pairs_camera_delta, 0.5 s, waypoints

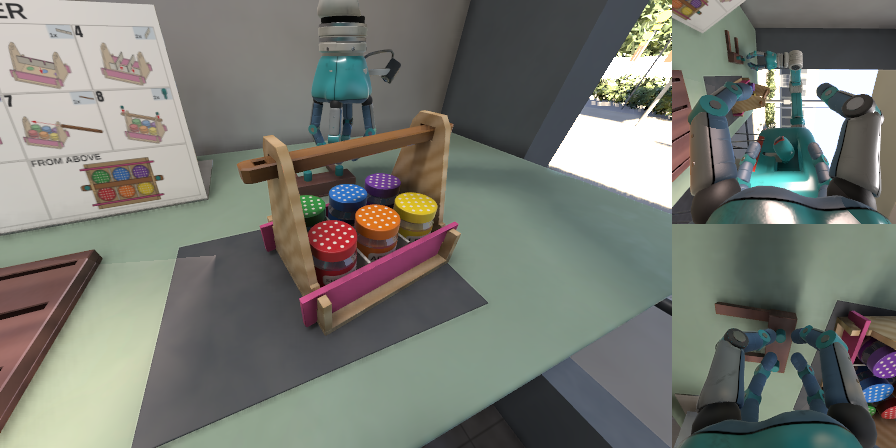R 9 -117 365, 1 79 61, -24 59 -77, 28, tips 0 -21 123, 20 0 123, 0 21 123, -21 0 124. L -390 -74 46, 83 -34 44, -39 -92 3, 91, tips 0 53 123, 52 0 123, 0 -52 124, -53 0 123. Base. Head -24 38. Camera 184, 0 -79 -62

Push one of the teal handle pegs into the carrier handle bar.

R: position x=-3 y=+16 z=+16 grip=-4 thumb thumb_x=+0 thumb_y=+3 thumb_z=+1 index index_x=-5 index_y=+0 index_z=+0 middle middle_x=+0 middle_y=-3 middle_z=+1 ring ring_x=+5 ring_y=+0 ring_z=+0 | L: grip=+1 thumb thumb_x=+0 thumb_y=+1 thumb_z=+0 index index_x=+0 index_y=+0 index_z=+0 middle middle_x=+0 middle_y=+0 middle_z=+0 ring ring_x=+0 ring_y=+0 ring_z=+0 | base forward=+0 left=+0 turn_left=+0.0
